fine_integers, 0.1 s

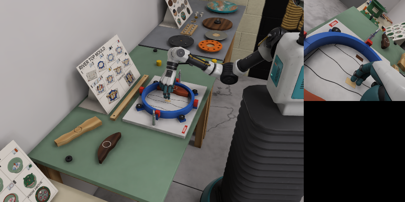R 497 -274 51, 0 1 -100, 36 93 1, 54, tips 15 13 124, 23 82 125, 6 81 125, -10 41 66, -22 39 60. Base. Camera 531 975 970, 4 -79 -61, -100 -5 -1
49717,-27423,5060,-5744,-30852,-136,5387,1465,1267,12437,2334,8160,12535,632,8149,12527,-978,4057,6639,-2163,3945,5961,0,0,0

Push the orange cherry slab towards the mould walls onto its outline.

49892,-27118,5481,-5746,-30851,-139,5430,1513,1178,12436,2334,8142,12534,633,8170,12528,-978,4059,6653,-2145,3946,5965,2,-2,0
